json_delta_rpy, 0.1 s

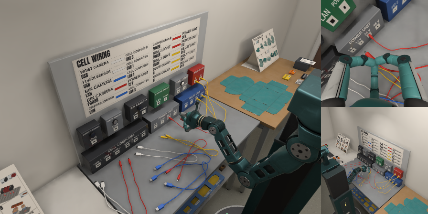R 8 -561 134, -25 -70 -67, -30 71 -64, 1, tips 0 -5 133, 9 5 137, -9 5 137. Base. Camera 810 1 976, -58 -54 -61, -69 72 1

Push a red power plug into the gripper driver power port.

{"arm": {"position": {"x": -7.8, "y": -21.0, "z": 8.5}, "rotation": {"roll": -0.2, "pitch": -5.1, "yaw": -0.8}}}
